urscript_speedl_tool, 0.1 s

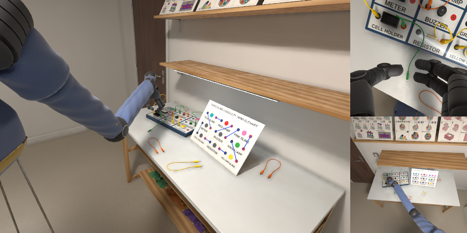R -143 551 1278, 6 99 15, 88 2 -47, 21, tips 0 -22 159, 15 22 160, -15 21 160. Base. Camera 691, 1 42 91, 100 -1 0

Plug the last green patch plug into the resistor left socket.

speedl(in_tool([-0.187, 0.063, 0.031, 0.04, -0.36, 0.11]), a=5)
rq_move(220)
set_thumb([0.000, 0.000, 0.000])
set_index([0.000, 0.000, 0.000])
set_middle([0.000, 0.000, 0.000])
set_base([0.000, 0.000, 0.00])
